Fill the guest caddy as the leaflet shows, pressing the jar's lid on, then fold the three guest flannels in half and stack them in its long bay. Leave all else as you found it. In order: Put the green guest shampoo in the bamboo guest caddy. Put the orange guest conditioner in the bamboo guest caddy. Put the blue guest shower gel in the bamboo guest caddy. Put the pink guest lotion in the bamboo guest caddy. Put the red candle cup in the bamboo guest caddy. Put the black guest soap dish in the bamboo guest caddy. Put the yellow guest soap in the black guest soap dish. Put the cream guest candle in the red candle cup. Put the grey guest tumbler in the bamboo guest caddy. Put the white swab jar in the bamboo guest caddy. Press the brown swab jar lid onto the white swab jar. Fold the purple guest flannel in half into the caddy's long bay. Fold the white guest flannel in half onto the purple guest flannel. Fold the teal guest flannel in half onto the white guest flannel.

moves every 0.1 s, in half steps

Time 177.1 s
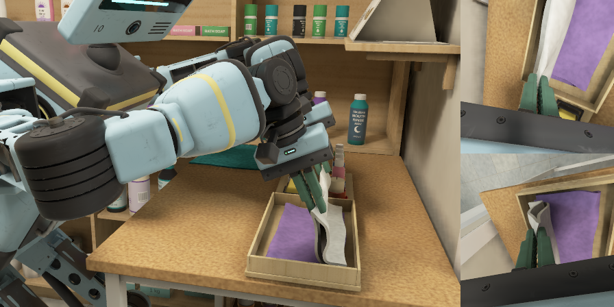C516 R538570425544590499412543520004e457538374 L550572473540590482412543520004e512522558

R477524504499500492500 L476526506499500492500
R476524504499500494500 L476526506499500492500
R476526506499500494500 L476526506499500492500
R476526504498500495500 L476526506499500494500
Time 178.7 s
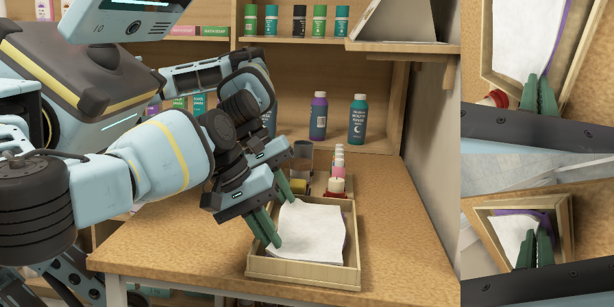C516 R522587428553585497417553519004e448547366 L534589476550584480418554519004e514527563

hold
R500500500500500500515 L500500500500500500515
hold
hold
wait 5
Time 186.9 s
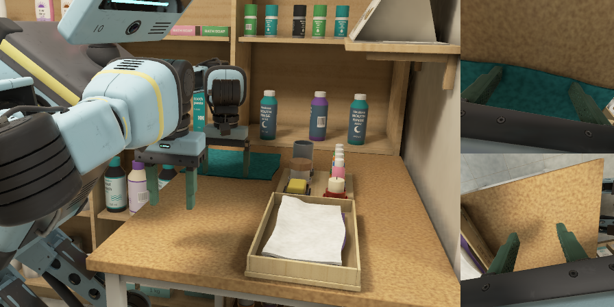C516 R477575442502600507403500522056e448536367 L499597545500600501403500524100e490540621

L488502448
L488502448
L488502448
L490502448
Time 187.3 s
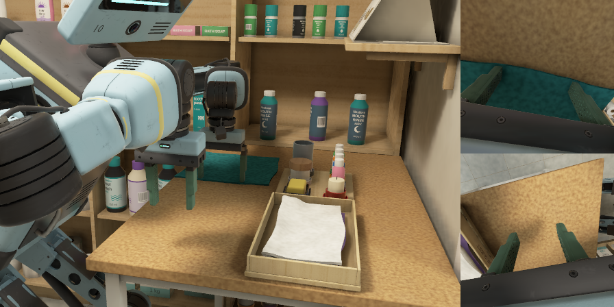C516 R477575442502600507403500522056e448536367 L497597535500600501403500524100e499539611

L489502446
L489502446
L488502448
L488502448
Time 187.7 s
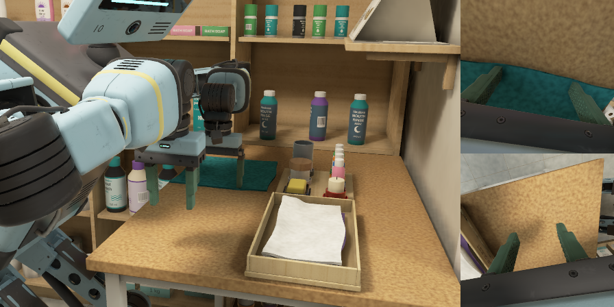C516 R477575442502600507403500522056e448536367 L495597524500600501403500524100e506538600

L488502448
L488502448
L490502448
L489502446
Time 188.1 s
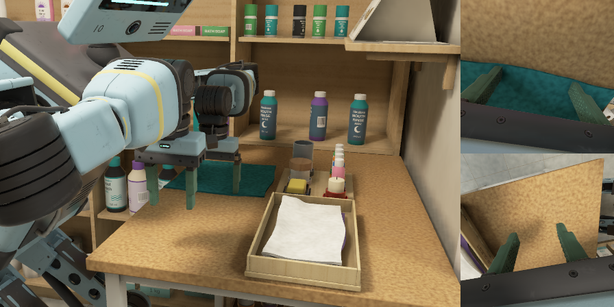C516 R477575442502600507403500522056e448536367 L493597514500600501403500524100e511538588

L488502448
L488502455
L492502462
L494502472
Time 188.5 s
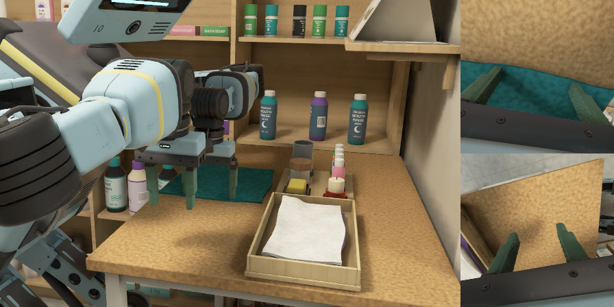C516 R477575442502600507403500522056e448536367 L491597505500600500403500524100e514539578

L495502480
L497502488
hold
hold
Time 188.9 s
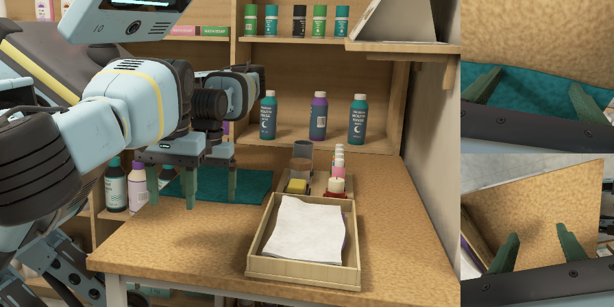C516 R477575442502600508403500522056e448536367 L490597503500600500403500524100e514539576

R501500502 L500490496
R500500504 L499476498498500501497
R503502516502500499500 L501462508
R505504531 L505454520498500501495
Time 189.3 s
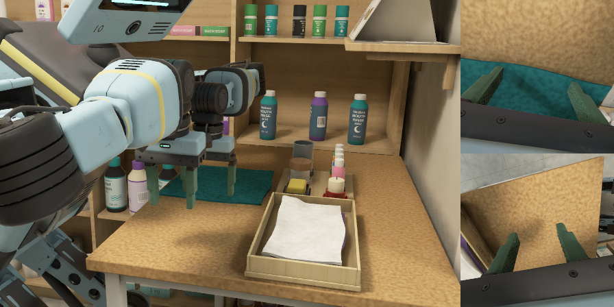C516 R478576443502600508403500522056e449536368 L490592503500600499403500524097e514536577

R509508549 L506468539498500501500
R513510564 L509486553496500502494
R516512574 L512496560496500502500
R516512574e561492558 L511498563496500502494e472504578
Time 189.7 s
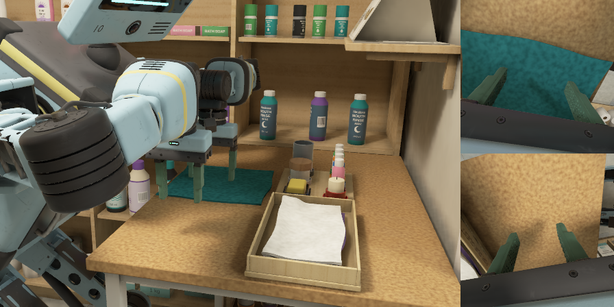C516 R480578456502600508403500522056e461536377 L492588513499600497403500524087e510536590

R515512572e557490560 L511498563496498502500e465504577
R515510572 L512498560496498500495e462508576
R515512572 L512498560e459508575
R515512572 L510498561498500501494e455506571
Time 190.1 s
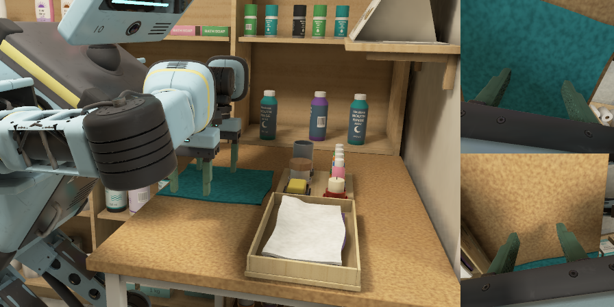C516 R483580472502600508403500522056e473534391 L494588527499600494403500523076e502537607

R515510572 L512498560496500502500
R513512573 L512500560496500502495
R513514573500502500500 L514500560
R515514572 L515502559498500501495
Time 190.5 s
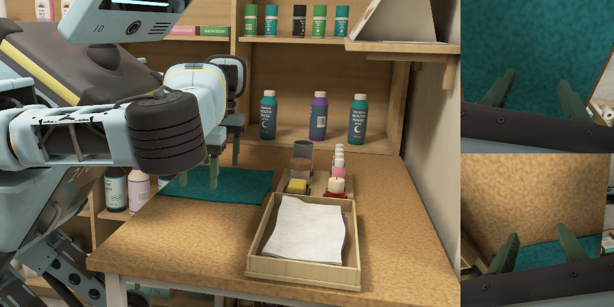C516 R486583488501600508403500523056e481535406 L497587540498600492403500523065e491540621

R515516572 L517504558
R513516569 L518506555500500500497
R512514560 L519508546
R509512549 L516508536
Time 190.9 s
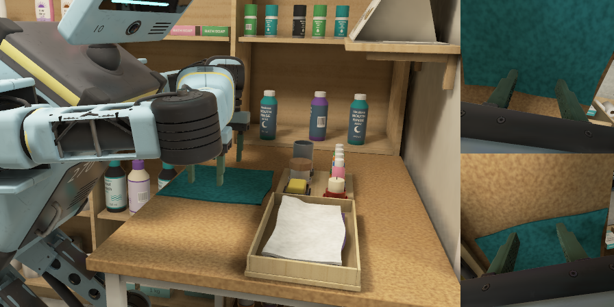C516 R489586502501600508403499523056e486536420 L501589552498600491403500523057e480542630

R507510534e507498534 L511504526
R505506522 L507502516
L503500507
R501500502
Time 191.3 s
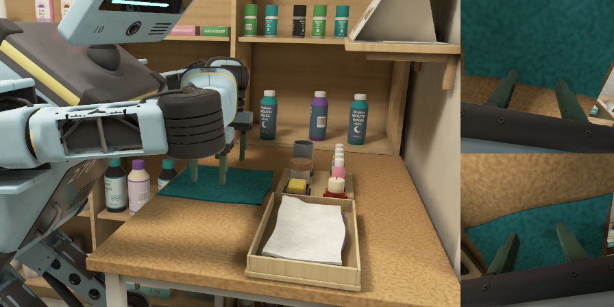C516 R490587507501600508403499523056e487536425 L502589556498600491403500523057e477543632

R500500500 L500500500
hold
L500502500
R500506500 L500506500
R500514500 L498512501
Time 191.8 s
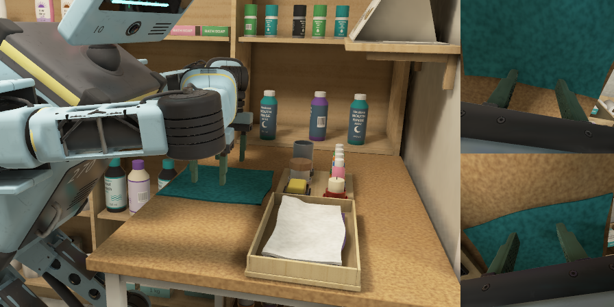C516 R490588507502600508403500523056e487536425 L502590556498600491403500523057e477543632

R502522499501498497500 L497520503500498500500
R502528499 L498526505
R502528499 L497526503
R500524500 L499522503
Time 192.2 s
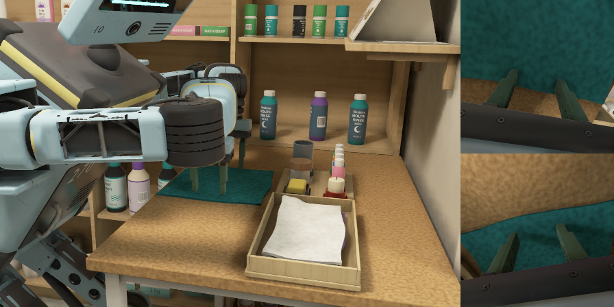C516 R490594507503600509403501522056e487539425 L502595556498600491403500522057e475545633

R500516500 L500516500
R500510500 L500512500
R500506500
L500502500500500500497
L500502500500500500496
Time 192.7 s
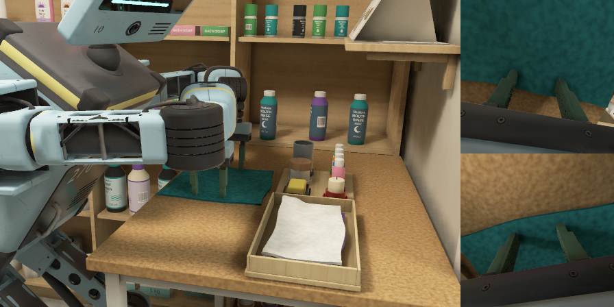C516 R490596507503600509403501522056e487540425 L502597556498600491403500522057e475545633

L500502500500500500509
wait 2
L500502500500500500490
hold
L500502500500500500507
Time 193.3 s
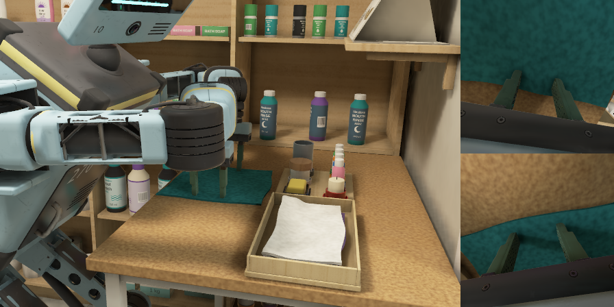C516 R490596507503600509403501522056e488540425 L502597556498600491403500522047e475545633

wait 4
R500504500 L500504500
hold
R500504500 L500504500
hold
R500506500 L500506500
hold
hold
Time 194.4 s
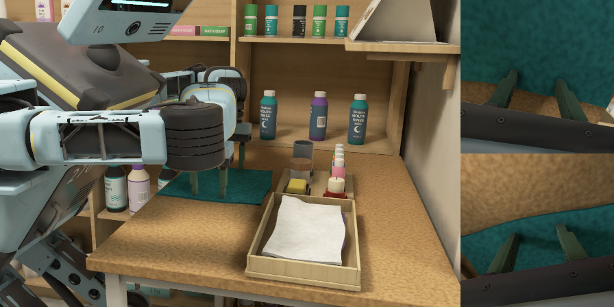C516 R490596507503600509403501522056e488541425 L502597556498600492403500522056e475545633

R500506500500500500495 L500504500500500500495
hold
R502504499 L500506500
hold
R502506499500500500494 L500504500500500500495
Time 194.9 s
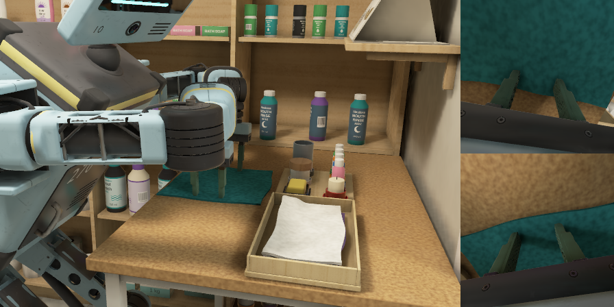C516 R490596508503600509402500522052e487541425 L502597556498600492403500522051e475545633

hold
L502506499500500500497
hold
R502506499498500501494 L502506499498500501496
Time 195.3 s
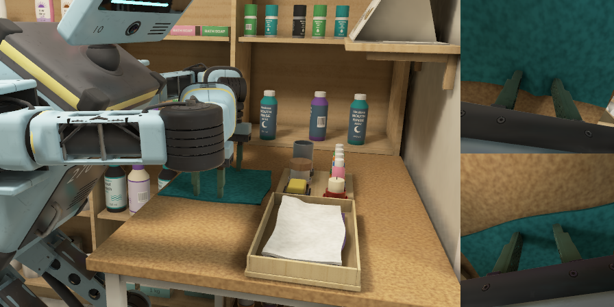C516 R490596508502600509402500522046e487541425 L502597556498600492403500522045e475545633

hold
L500504500500500500500
hold
R502506499499500498495 L502506499500500500494
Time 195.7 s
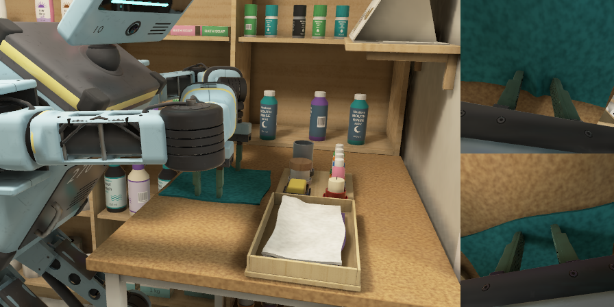C516 R490596508502600509402500522041e488541425 L502597556498600492403500522041e475545633

hold
hold
hold
R502506499500500500494 L502504499500500500495
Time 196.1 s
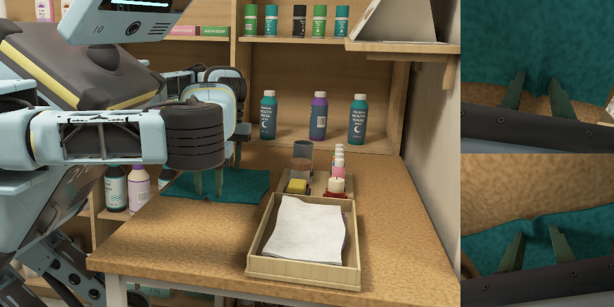C516 R490596508502600509402500522031e488541425 L502597556498600492403500522031e475545633

hold
L500506500
hold
R502504499500502500494 L500506500500500500494
hold
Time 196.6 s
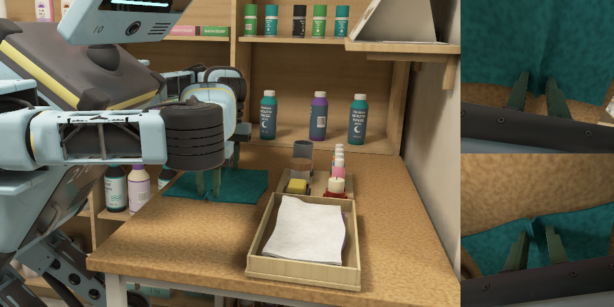C516 R490596508502600509403500522026e488541425 L502597556498600492403500522026e475546633

R502506499
hold
R502506499500500500494 L503504501500500500494
hold
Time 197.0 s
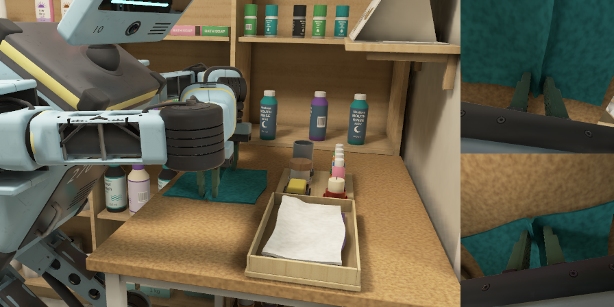C516 R490596508502600509403500523020e488541425 L502597556498600492403500522020e475545633

L502506499
hold
R502506499499500498495 L500506500500500500495
hold
hold
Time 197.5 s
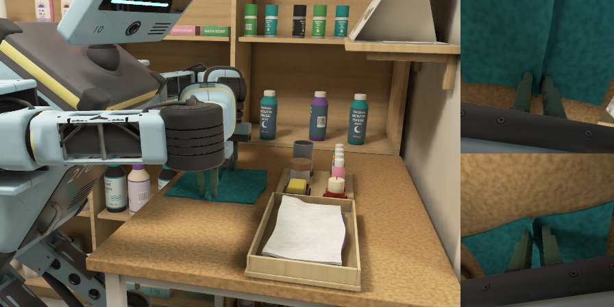C516 R490596508503600509403501523016e488541425 L502597556498600492403500522016e475546633

hold
R504506498500500500494 L503504501498500501494
hold
L503506501
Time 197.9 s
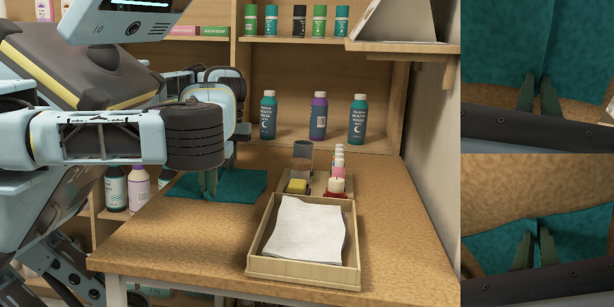C516 R490596508503600509403501523011e488541425 L502597556498600491403500523011e475546633

R502506499
R502506499498500501496 L502506499500500500497
L502506499500500500497
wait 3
L500504500
hold
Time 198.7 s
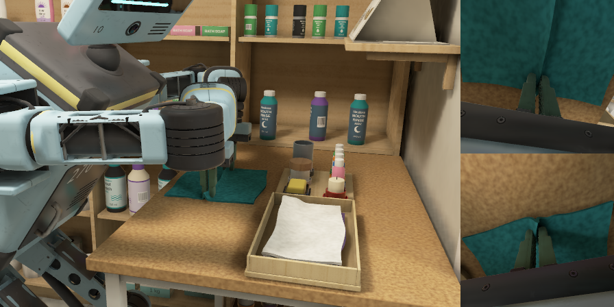C516 R490596508502600509403500523006e488541425 L502597556498600491403500523007e475546633

hold
L502506499
hold
hold
hold
hold
hold
hold
hold
L500504500
hold
hold
L502506499
hold
hold
hold
R502508499
hold
R502506499
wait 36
R500496500 L501494502
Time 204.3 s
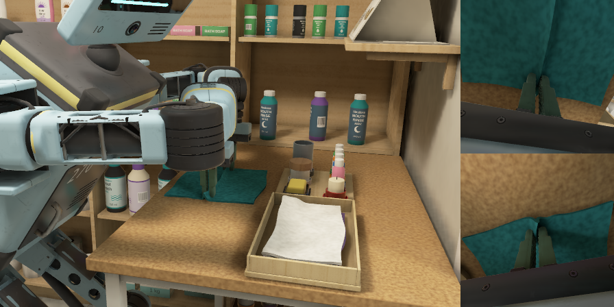C516 R490596508502600509403500523006e488541425 L502597556498600491403500523007e475546633

R500484500 L501482502
R500466500 L500466500500500500495
R500450500 L500452500
R501442497500498500500 L501444497502498499500
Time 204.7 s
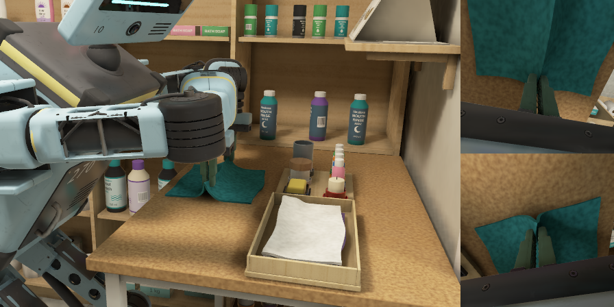C516 R490588507502600509403500522006e487537425 L502589556498600491403500522004e475544633

R501440497 L501442497
R500440496 L500440496
R499440494 L500440496
R500440491 L499440494e512476488
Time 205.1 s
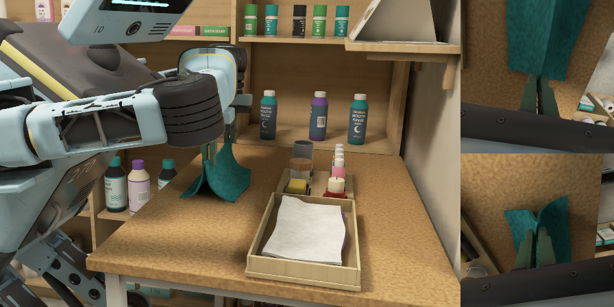C516 R490575506502600509402500522006e486531425 L502576555498600492402500522004e478540631

R500442491 L499442492e514474487
R500444489 L500442489e517472484
R500444485 L500444485e523476479
R500450471 L498452472
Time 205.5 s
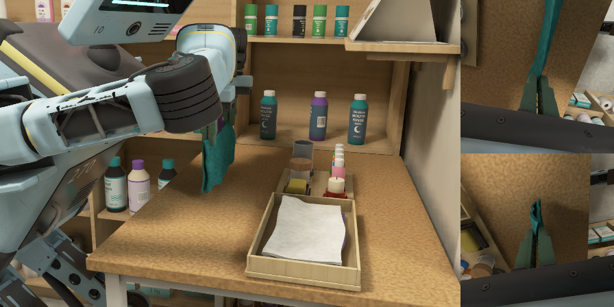C516 R490562503502600509402500522006e485524423 L502563552498600491402500522004e482535628

R497460460 L499460459
R497472449 L497472449
R496482443 L497482444
R495486441 L498488442
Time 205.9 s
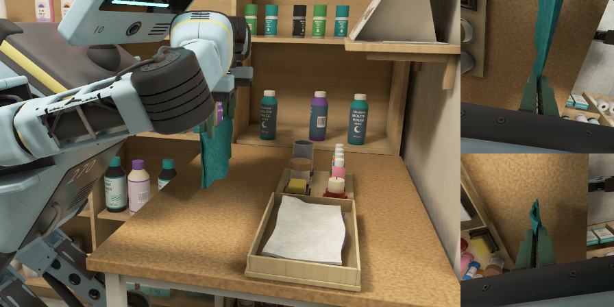C516 R489557492503600509402501522006e482522414 L501558541498600492402500522004e491530619

R496488443 L498486442
R496486443e478498446 L496486443
R496486443e478500451 L496488443
R497488449e477498453 L497490449
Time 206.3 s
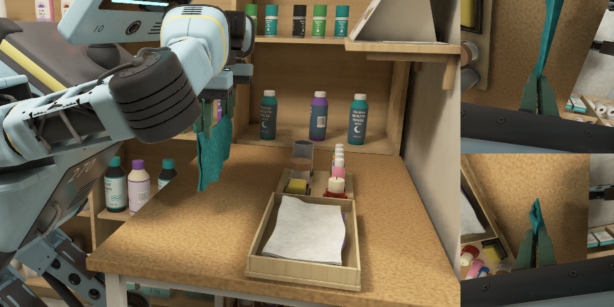C516 R488554480503600509402501522006e477522403 L500555529498600492402500522004e499525608

R497492460499500503500e477490462 L498492461
R498494472e479484472 L499492474
R499496483e482482480 L497496484
L499498492
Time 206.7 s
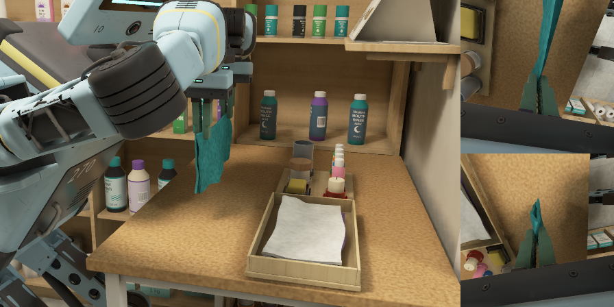C516 R488552474502600509402500522006e473520397 L500554523498600492402500522004e502523602

hold
hold
hold
hold
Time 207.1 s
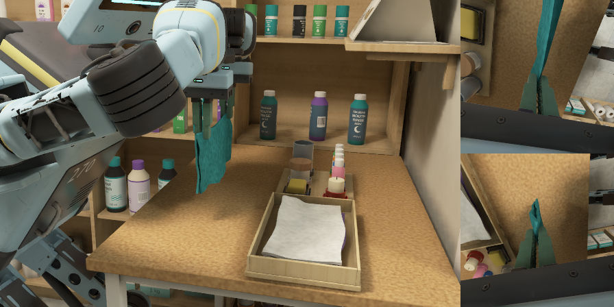C516 R488553475502600508402500522006e473519397 L500554523498600492402500522004e502523601

hold
hold
hold
hold
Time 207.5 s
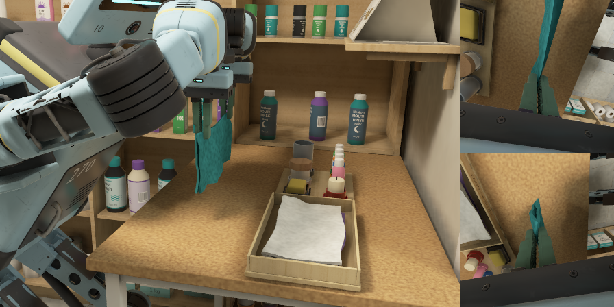C516 R488553475502600508402500522006e473519397 L500554523498600492402500522004e502523601

hold
hold
hold
hold
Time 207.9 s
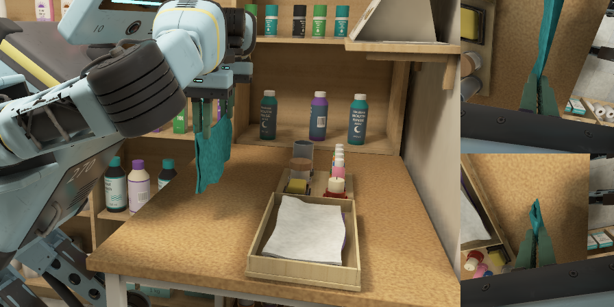C516 R488553475502600508402500522006e473519397 L500554523498600492402500522004e502523601

hold
hold
hold
hold
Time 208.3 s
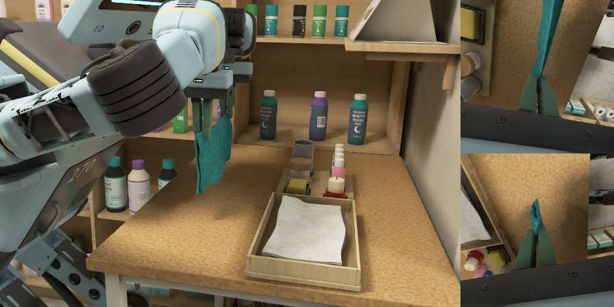C516 R488553475502600508402500522006e473519397 L500554523498600492402500522004e502523601

R501498487 L501498488
R502498471501500497500 L503496472
R506496449 L507496451499500498500
R508494435499500498500 L508494435498500496500e519480441
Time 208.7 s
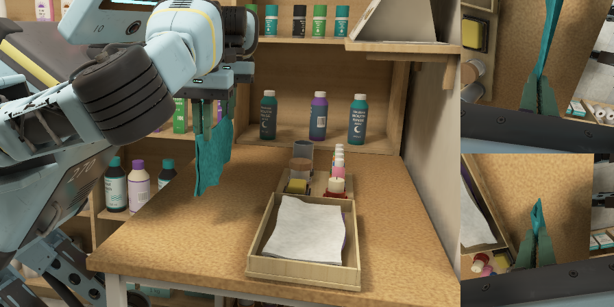C516 R489552467503600509402501522006e470520392 L501553516499600491402501522004e504521596

R507494429498500496500 L508494426500500496500e520476432
R506494425 L508494424500500496500e518478428
R507492422498500496500e452506447 L507492422498500496500e516484427
R509494423498500496500e444494448 L509494423498500496500e510484430
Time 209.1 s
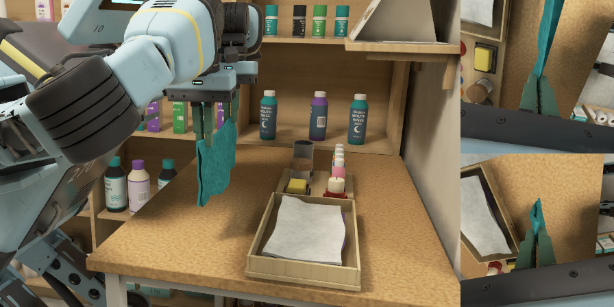C516 R491550451506600508402504522006e461523380 L503552499501600491403503522004e508517580

R515494425498502496500e447496456 L517494425498500495500
R523492428498502495500e457506462 L524492426498500495500
R541494435499500492500 L541494435497500493500
R558496448499500492500 L558496448498500490500
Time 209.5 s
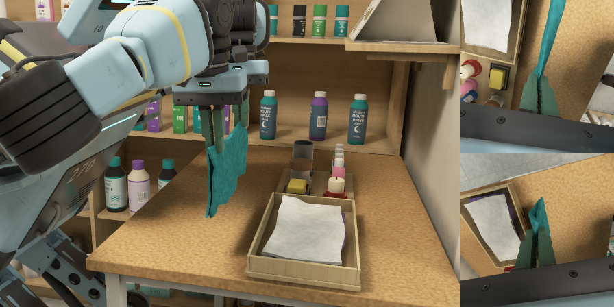C516 R498549436511599507403509522006e452523373 L510550485506599490403508522004e510514566

R569498463496500491500 L571498462497500488500
R575500473496500491500 L575498473497500488500
R577500476498500490500 L580500477497500488500
R578500478497500488500 L580500477497500488500
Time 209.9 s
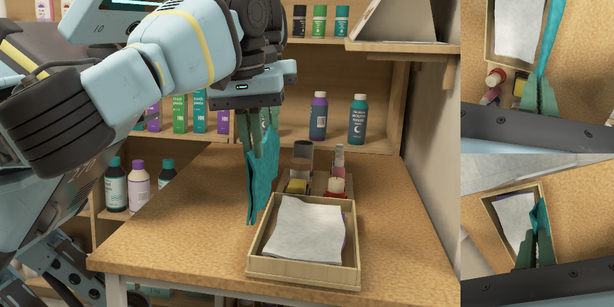C516 R514549430517598505404515522006e455525374 L526550479513599489404515522004e510515559

R580502477496500486500e518496516 L580500477497500488500
R579502480496500486500 L579500480496500486500
R580502482496500486500 L581502481496500486500
R580504484496500486500 L581504481496500486500
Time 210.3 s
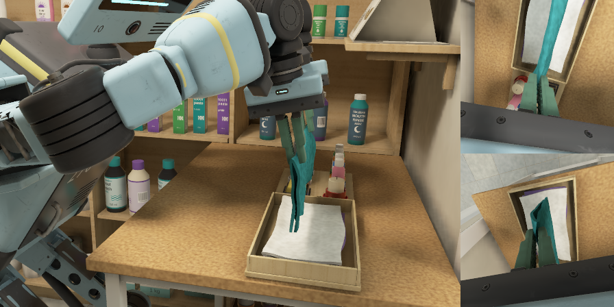C516 R531549426526597503405524521006e460525378 L543551474521597487405523522004e510517554

R580512484498500486500 L580512482495500485500
R572522485498500486500 L571524483495500485500
R552544490497500488500 L552544490496500486500
R528560494497500488500 L530558493497500488500
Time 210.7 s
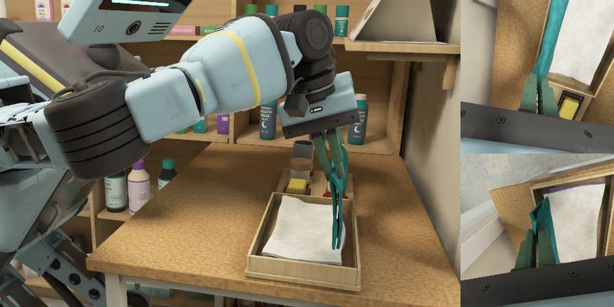C516 R544556423533594501408533521006e464528382 L556558471530594484408532521004e511521550

R499556503497500488500 L500556500497500488500
R479540507499500487500 L480542505497500488500e507508530
R475524507498500490500 L475524507498500490500
R482516504499500494500 L483514506
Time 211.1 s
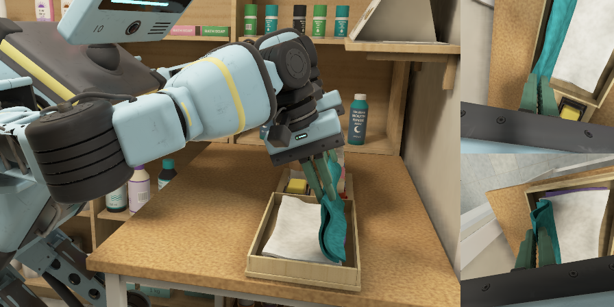C516 R541564424541591499411540520005e460534377 L553565472537591483411540520004e513524555

L493508503499500498500
L498504501
hold
R498500501
